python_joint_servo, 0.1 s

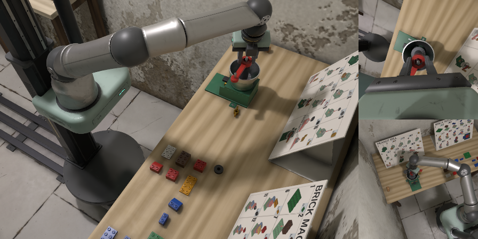R joints 8 53 71 76 139 -78 -61, 544 320 960, -8 16 -98, 87 49 1, 34. Torso joints 426. Camera 787 -477 1765, -32 48 -82, 86 51 -3
arm.servo_j([0.145, 0.925, 1.238, 1.333, 2.430, -1.365, -1.070])
arm.gripper.move(0.034)
torso.move(0.426)

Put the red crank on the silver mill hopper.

arm.servo_j([0.145, 0.930, 1.234, 1.337, 2.425, -1.358, -1.070])
arm.gripper.move(0.024)
